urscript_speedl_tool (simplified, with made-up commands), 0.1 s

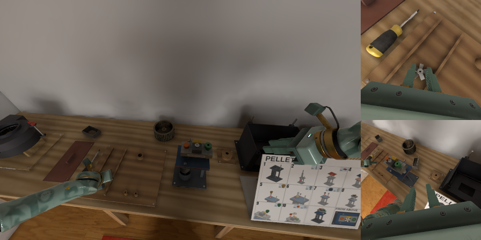R 283 350 261, -40 76 51, 79 0 62, 27. L -381 678 322, -20 83 52, 94 0 35, 26. Base. Camera 699, 0 67 74, 100 0 0

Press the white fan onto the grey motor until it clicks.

right: speedl(in_tool([0.000, 0.000, 0.000, 0.00, 0.00, 0.00]), a=5)
right: rq_move(192)
left: speedl(in_tool([0.000, 0.000, 0.000, 0.00, 0.00, 0.00]), a=5)
left: rq_move(236)
set_base([0.000, 0.000, 0.00])
